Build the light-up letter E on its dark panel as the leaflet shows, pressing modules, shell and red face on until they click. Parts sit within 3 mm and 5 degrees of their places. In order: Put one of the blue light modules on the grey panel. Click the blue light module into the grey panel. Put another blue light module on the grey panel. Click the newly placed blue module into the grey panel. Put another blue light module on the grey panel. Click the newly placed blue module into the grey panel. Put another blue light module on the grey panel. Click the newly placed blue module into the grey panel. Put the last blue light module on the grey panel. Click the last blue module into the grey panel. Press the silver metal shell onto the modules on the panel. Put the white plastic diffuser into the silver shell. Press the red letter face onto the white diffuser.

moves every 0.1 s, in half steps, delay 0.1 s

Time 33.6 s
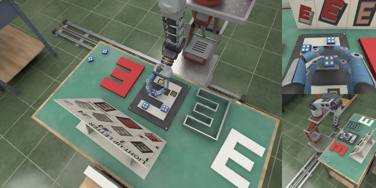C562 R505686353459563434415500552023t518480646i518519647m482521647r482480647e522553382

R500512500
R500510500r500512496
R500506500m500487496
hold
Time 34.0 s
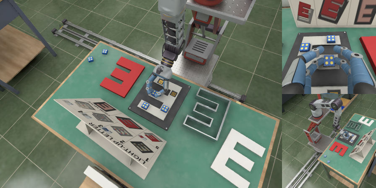C562 R505688353459563434415500552023t518480646i518519647m482521647r482479647e522555381

Rr500513496
hold
Rt500498500i500502500m500489496r500511496
Rt500495500i500506500m500493496r500507496
Rt500491500i500509500m500498497r500502497
Rt500490501i500511500m500503498r500497498
Rt500492500m500506499r500495499
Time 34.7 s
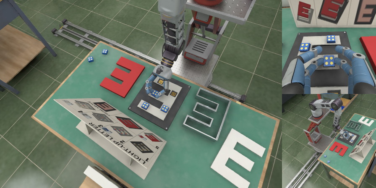C562 R504688353459563434415500552044t518470647i518530647m482522645r482477645e522556381

Ri500505500m500508500r500493500
Rm500509501r500492501
Rm500507502r500493502
hold
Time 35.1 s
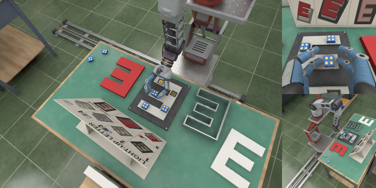C562 R504688353459563434415500552050t518467646i518533647m482531646r482470646e522556381

R500494500r500497501
R496488502r500497501
R484480510r500499500
R475478518
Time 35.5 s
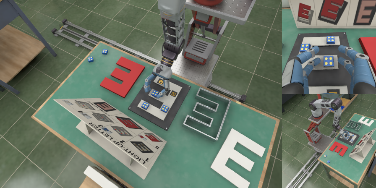C562 R503686354459563434415500553050t518467646i518533647m482533647r482467647e521553383

R473490520
R474504515
R484516510
R495520503
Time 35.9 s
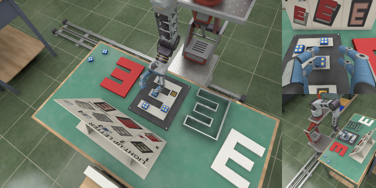C562 R498685357459563434415500552050t518467646i518533647m482533647r482467646e515553387

R502518501
hold
R500514503r500500502
hold
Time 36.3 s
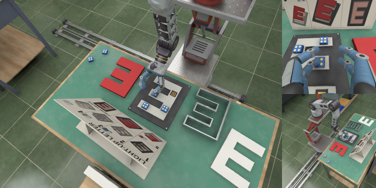C562 R498686357460563433415502552050t518467646i518533647m482533647r482467645e514554388

hold
R479496516503504503500r500500502
R456480531503510503500
R432476545502516504500
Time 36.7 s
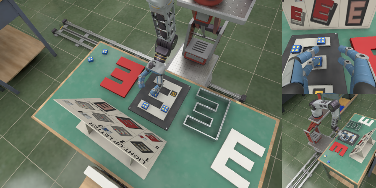C562 R493684360458563435417501556050t518467646i518533647m482533647r482466647e511551391

R420482553502518501500r500501500
R412492559500520500500
R412496559502522501500r500500499
R410500561502522501500
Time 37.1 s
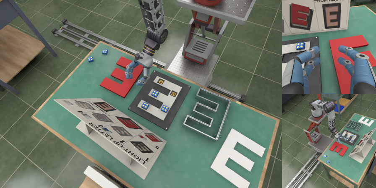C562 R474682373448563443426500567050t518467646i518533647m482533647r482467647e501548404

R410500558500520500500
R412500559500520500500
R412500559500522500500
R410500561500522500500
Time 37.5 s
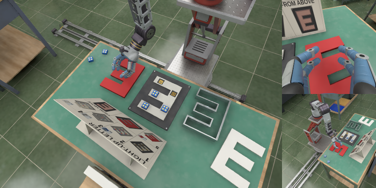C562 R454682387440563451437501578050t518467646i518533647m482533647r482467646e492548417

R409500560502522501500
R410500558502522501500
R412500559501520498500
R412500559501520498500
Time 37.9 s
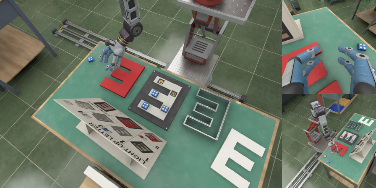C562 R435682400433564461450500587050t518467646i518533647m482533647r482467646e487548428

R410500558500522500500
R410504558500522500500
R413506561500520500500
R427516551502518501500
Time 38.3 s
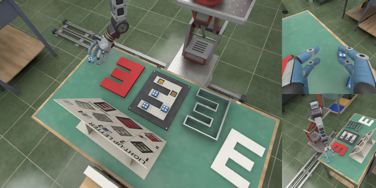C562 R415682414428564472464501593050t518467646i518533647m482533647r482467646e482551437

R442524538502514501500
R468516520500508500500
R490504509
hold
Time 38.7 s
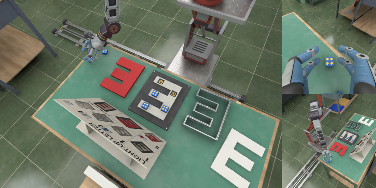C562 R407685419426564477470500596050t518467646i518533647m482533647r482467646e480555440

hold
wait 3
R498514499t500503500i500496500m500497500r500503500
R497526497t500507500i500493500m500493500r500507500
R497528497t500510500i500490500m500490500r500510500
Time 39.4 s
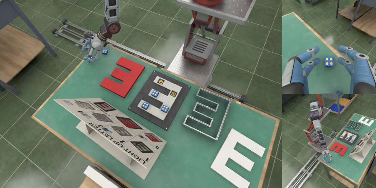C562 R407687419426564477470500596046t518469646i518531647m482531647r482468646e479558440

R498522499t500510500i500494500m500489500r500511500
R500514500t500505500i500494500m500495500r500505500
Rt500503500i500495500m500496500r500505500
Rt500506498i500489497m500490497r500509497
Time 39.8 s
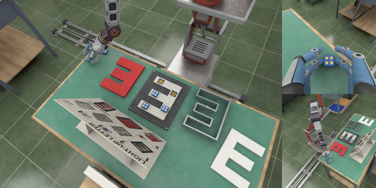C562 R406691419426564477470500596026t518479646i518521647m482522647r482478647e478561440

R500500500t500514494i500479491m500478491r500521491
Rt500518492i500475487m500472487r500528487
Rt500495503i500508503m500499501r500501501
Rt500489505m500499501
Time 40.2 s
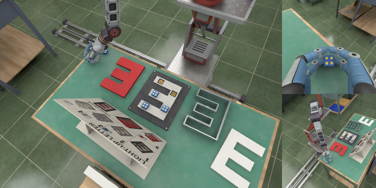C562 R406691419426564477470500596000t518492642i518504639m482520646r482480645e478561440

Rr500502501
hold
Rr500504500
R501496498m500496499
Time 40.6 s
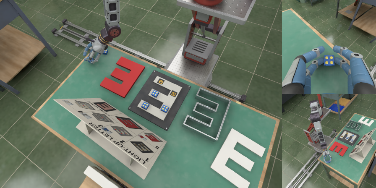C562 R406691419426564477470500596022t518481646i518519646m482522647r482478647e478561440

R514476493500498500500r500504499
R531454484500496500500r500505499
R557458469500490500500m500495499r500505498
R578476456500486500500r500505498
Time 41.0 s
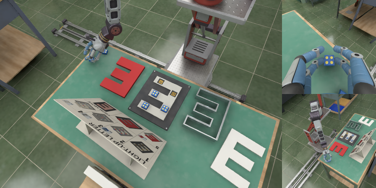C562 R411685416427564475468500595023t518481646i518519647m482522647r482479648e482553437

R589490452500484500500m500494498r500505498
R592496452500484500500r500506498
R594500453500484500500
R593500450500484500500m500493498
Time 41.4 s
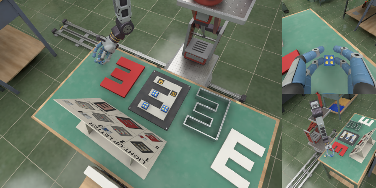C562 R433683404431564466456500590023t518481646i518519647m482521647r482479647e486549429

R592500452500484500500
R591500450500484500500r500507498
R592500452500484500500
R592500452500484500500m500492497
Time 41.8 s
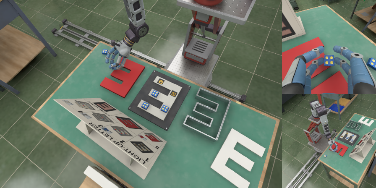C562 R454683393435564458446500584023t518481646i518519647m482521647r482479647e492549417

R592500452500484500500
R591500450498484499500r500508497
R592500452498484499500m500492498
R592500452500482500500
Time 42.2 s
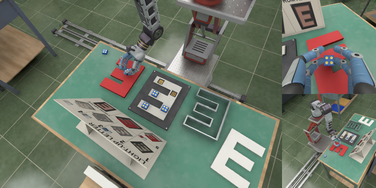C562 R474683382441564451436500577023t518481646i518519647m482521647r482479647e500550404

R592500452500482500500m500491498r500509497
R592500452500484500500
R592500452500484500500
R592502452500484500500m500490497
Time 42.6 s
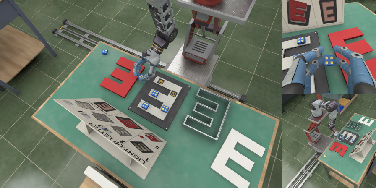C562 R492683372446564445428500569023t518481646i518519647m482521647r482479647e514551389

R589500452500484500500
R591500450500484500500r500509497
R592500452500484500500m500489497r500510497
R591500453500484500500
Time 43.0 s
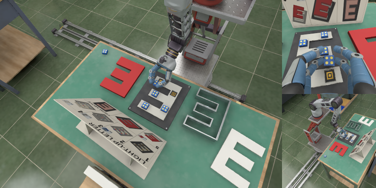C562 R513683362453564439420500560023t518481646i518519647m482521647r482479646e533552376

R579504459500486500500
R562506466500488500500
R535506480m500488496
Rr500511497
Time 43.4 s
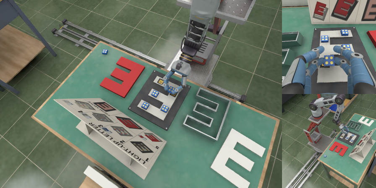C562 R529684353459564435415500552023t518481646i518519647m482521647r482479647e547553370

R500500500
hold
hold
Rm500488496r500512497
hold
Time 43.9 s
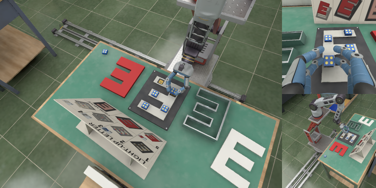C562 R529684353460564434415500552023t518481646i518519647m482520647r482479647e547553370

Rm500487496
Rr500513496
hold
R500502500
R501508498
R503514497500498500500r500514496
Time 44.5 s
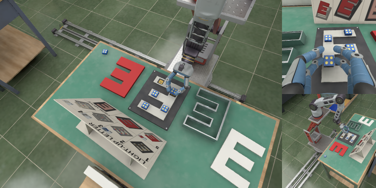C562 R529685353460564434415500552023t518481646i518519647m482520647r482479647e547554370

R503516497
R500514500m500486496
R502512501
R502510501r500514495
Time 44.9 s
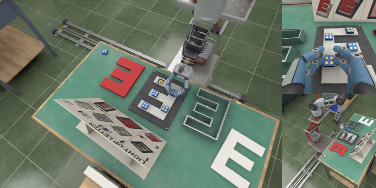C562 R529688352460564434414500552023t518481646i518519647m482520647r482479647e547557369

R500506500
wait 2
Rt500498500i500502500m500487495r500513495
Rt500494500i500505500m500491496r500509496
Rt500491500i500509500m500496496r500504496
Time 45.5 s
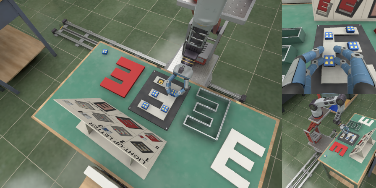C562 R529688352460564434414500552027t518478646i518521647m482520647r482479646e547558369

Rt500490500i500511500m500501497r500499497
Rt500492500i500509500m500505498r500496498
Rm500506499r500495499
Rm500508501r500493501
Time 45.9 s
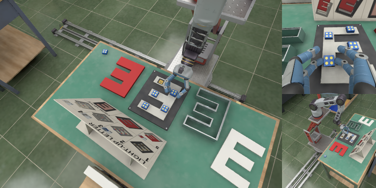C562 R529688352460564434414500552049t518468647i518532647m482525644r482476644e547558369

Rm500508502r500492502
Rm500506502r500494502
R500494500
R496488502r500498501
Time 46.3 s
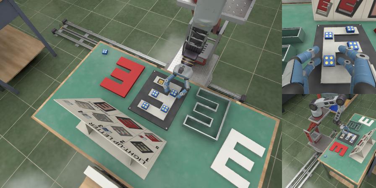C562 R529688352460564434414500552050t518467647i518533647m482532646r482468646e547557369

R484480510
R475478518
R472488518498502499500
R474504515
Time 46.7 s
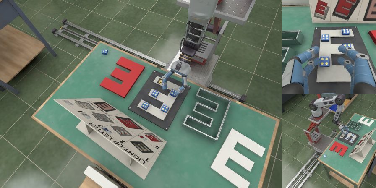C562 R525684355460564434415500552050t518467647i518533647m482532646r482467647e540554372

R484518510
R495520503
R500516503
R500514503
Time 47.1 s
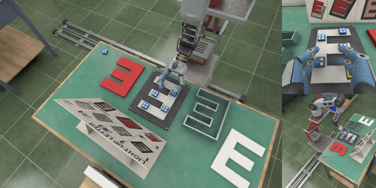C562 R523686357460563433415502552050t518467647i518533647m482533646r482467646e537556373

hold
hold
R480496517505506504500r500501502
R459480534505516504500
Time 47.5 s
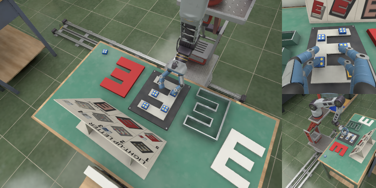C562 R521686358459564434416502554050t518467646i518533647m482532646r482465647e535556374

R436476548503524503500
R425482560502528501500r500501499
R417492566502532501500r500500499
R418496564502532501500
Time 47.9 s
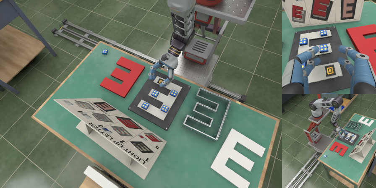C562 R505682371447564445429500570050t518467646i518533647m482533646r482468647e524552382

R417498566501532498500
R417500566501532498500
R417500566502532501500
R418500564502532501500
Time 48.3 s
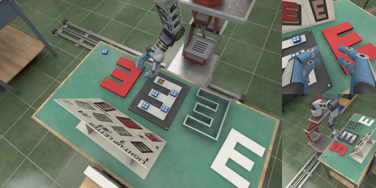C562 R484682388434565461450500586050t518467646i518533647m482533646r482467647e510550393

R418500564501532498500
R417500566501534498500
R417500566500534500500
R417500566500532500500
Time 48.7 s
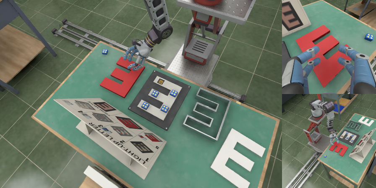C562 R468682401428565477469500595050t518467646i518533647m482533646r482467647e500548405

R417500566501532498500
R417500566501532498500
R417502566502532501500
R417502566502532501500
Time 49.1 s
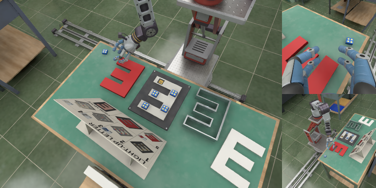C562 R447682418425566497496500600050t518467646i518533647m482533646r482467647e493547417

R418502564501532498500
R418506564501532498500
R428514555500528500500
R446522543500522500500
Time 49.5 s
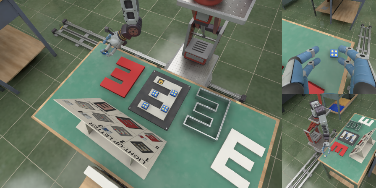C562 R432684430426566512516500599050t518467646i518533647m482533646r482467647e487548426

R470516524500512500500
hold
R500500500
hold
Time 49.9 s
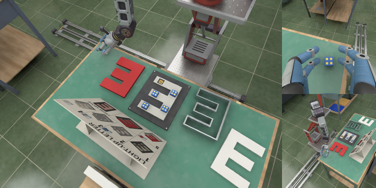C562 R428686433427566515521500598050t518467646i518533647m482533646r482467647e486551428

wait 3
R498512499t500503500i500496500m500497500r500503500
R496526499t500507500i500493500m500494500r500507500
R496528499500498500500t500510500i500490500m500491500r500510500
R500524500t500510500i500490500m500489500r500511500
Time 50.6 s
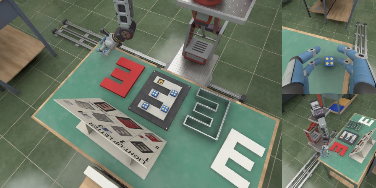C562 R427690433427566515520500598037t518474647i518527647m482527646r482473647e484555428

R502514501t500510497i500485496m500486497r500514496
Rt500501500i500499500m500501500r500501500
R500500500t500500501i500500501m500502501
Rt500511496i500484494m500480493r500519493
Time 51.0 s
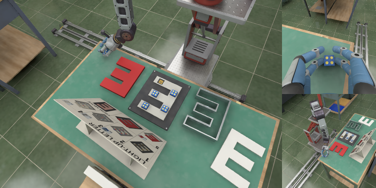C562 R427692433427566515520500598024t518480646i518519646m482523646r482478646e484556428

Rt500525489i500466482m500463482r500536482
Rt500525487i500465479m500460478r500539478
Rt500489505i500516507m500499501r500500501
Rt500487505i500518507
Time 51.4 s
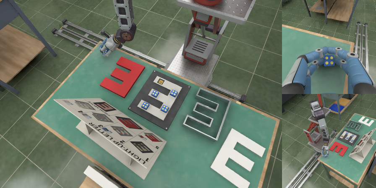C562 R427692433427566515520500598000t518491642i518503640m482520646r482480646e484557428

R503496497
R517478488500494500500i500508502
R536460475500486500500m500497500r500503500
R559460460500476500500t500501500m500496499
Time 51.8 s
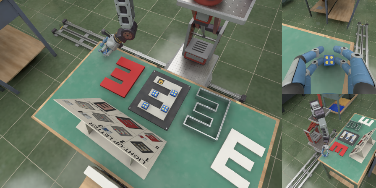C562 R431687431426566511515500599024t518480647i518520646m482522647r482478647e486552426

R575472448500468500500t500501500r500504500
R583484444500464500500m500495499
R584494443500464500500r500505499
R584500443500464500500m500495499
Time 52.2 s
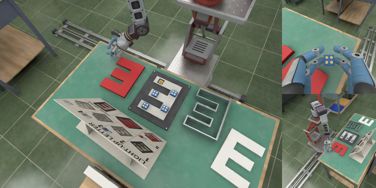C562 R449683418425566493490500599023t518481646i518520646m482521647r482478648e491547420

R584500443498464499500r500506498
R584500443498464499500
R585500441500464500500m500494498r500506498
R584500440500466500500r500506498
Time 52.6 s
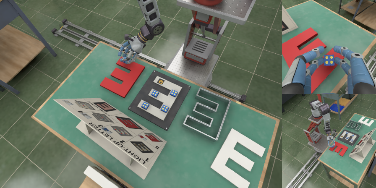C562 R468683404430566473464500593023t518481646i518520646m482521647r482479647e496549410

R583500441498466499500r500507498
R583500444498464499500r500507497
R583500444500464500500m500493497
R584500443500464500500r500507497
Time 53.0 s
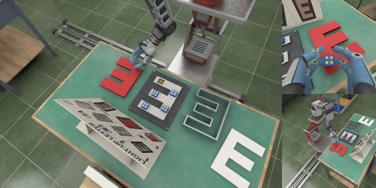C562 R486683391440566456441500581023t518481646i518520646m482521647r482479647e503551400

R585500441498464499500
R584500443498464499500m500492498r500508498
R581502443500464500500
R572504451500468500500
